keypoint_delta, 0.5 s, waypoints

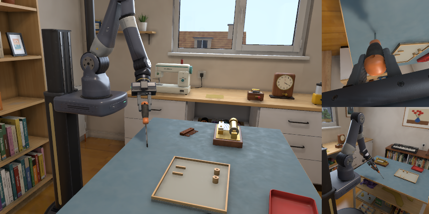R -65 284 1045, 10 78 -62, 99 -1 14, 31. Base. Camera 422, 0 26 97, 100 -2 0

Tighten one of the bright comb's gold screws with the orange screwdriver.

R518454496509504506487511512 B500500500
